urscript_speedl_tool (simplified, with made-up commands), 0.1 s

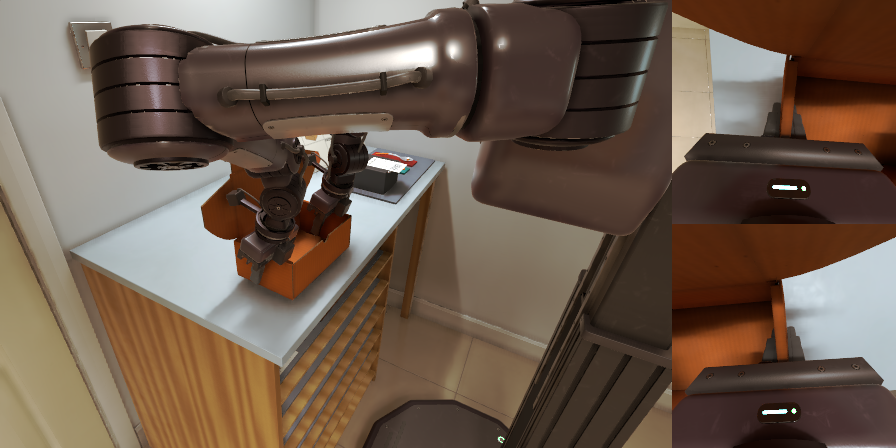R -24 473 777, -29 94 18, 51 0 86, 9. L -133 473 592, -28 94 17, 51 0 86, 9. Base. Camera 513, 2 51 86, 100 -4 0

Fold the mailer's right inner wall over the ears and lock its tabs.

right: speedl(in_tool([0.001, 0.005, 0.001, 0.00, 0.00, 0.00]), a=5)
right: rq_move(239)
left: speedl(in_tool([0.001, 0.005, 0.000, 0.00, 0.00, 0.00]), a=5)
left: rq_move(240)
set_base([0.005, -0.176, 0.00])
